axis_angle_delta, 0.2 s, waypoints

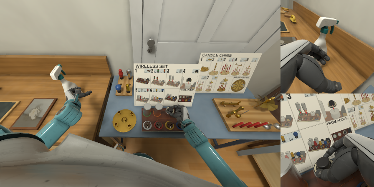R 452 -90 72, 37 68 -64, 88 -47 2, 18, tips 16 24 124, 19 67 125, 6 45 63. L 370 440 181, 85 0 -52, 1 -100 1, 60, tips 15 -9 124, 21 -85 126, 4 -84 126. Base. Camera 122 21 626, 58 17 -80, 28 -96 0

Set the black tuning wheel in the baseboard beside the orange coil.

right position: 0.0 -0.1 -0.1; rotation: -0.91 0.42 0.03 0.2; gripper: 2.7; thumb: -0.2 -0.8 0.0; index: 0.0 0.8 0.1; middle: 0.0 -0.1 0.3
left position: 0.0 0.0 0.0; gripper: 6.0; thumb: 0.0 0.0 0.0; index: 0.0 0.0 0.0; middle: 0.0 0.0 0.0
